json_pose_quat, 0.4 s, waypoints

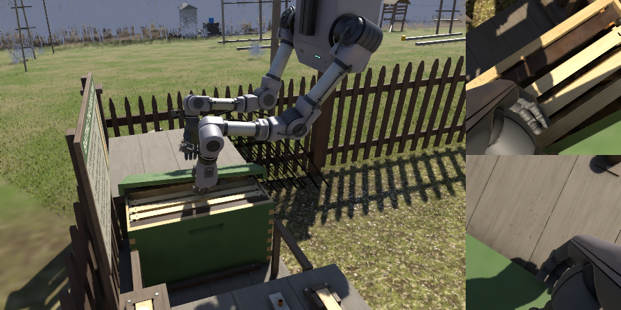R 553 -130 104, 23 80 -55, -7 -55 -83, 34, tips 15 23 124, 23 71 125, 5 72 125, -13 72 122, -33 73 109. L 580 120 125, 12 -79 -60, -7 -61 79, 32, tips 15 -23 124, 23 -71 125, 5 -71 125, -13 -71 121, -33 -72 109. Base. Camera 775 1158 783, -28 -84 -47, -95 32 -1
{"right": {"position": [0.553, -0.130, 0.104], "rotation": [0.465, -0.877, 0.084, -0.085], "gripper": 0.034, "thumb": [0.015, 0.023, 0.124], "index": [0.023, 0.071, 0.125], "middle": [0.005, 0.072, 0.125], "ring": [-0.013, 0.072, 0.122], "little": [-0.033, 0.073, 0.109]}, "left": {"position": [0.580, 0.120, 0.125], "rotation": [0.442, 0.894, -0.003, 0.071], "gripper": 0.032, "thumb": [0.015, -0.023, 0.124], "index": [0.023, -0.071, 0.125], "middle": [0.005, -0.071, 0.125], "ring": [-0.013, -0.071, 0.121], "little": [-0.033, -0.072, 0.109]}, "base": [0.000, 0.000, 0.000]}

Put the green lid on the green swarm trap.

{"right": {"position": [0.553, -0.124, 0.043], "rotation": [0.480, -0.869, 0.087, -0.084], "gripper": 0.059, "thumb": [0.015, 0.010, 0.124], "index": [0.024, 0.084, 0.125], "middle": [0.005, 0.084, 0.125], "ring": [-0.014, 0.084, 0.122], "little": [-0.036, 0.084, 0.109]}, "left": {"position": [0.583, 0.108, 0.124], "rotation": [0.440, 0.897, -0.030, 0.026], "gripper": 0.033, "ring": [-0.013, -0.071, 0.122], "little": [-0.033, -0.071, 0.109]}}
